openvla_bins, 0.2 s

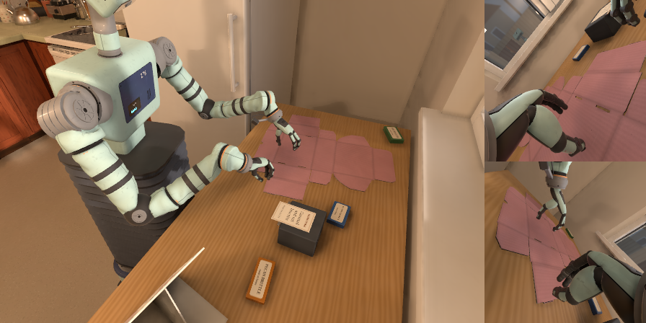R 77 55 959, 29 70 65, 85 -50 16, 9, tips 13 27 104, 18 49 106, 3 49 105. L 181 -66 1119, 15 79 59, -79 -26 55, 58, tips 13 -6 104, 18 -76 105, 3 -78 105. Base. Camera 1497, -2 -77 -63

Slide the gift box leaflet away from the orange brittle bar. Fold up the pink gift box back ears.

169 130 136 133 150 136 3 128 130 128 128 125 128 128 126 128 156 110 149 123 115 105 154 128 126 128 128 130 128 128 130 128 128 128 128
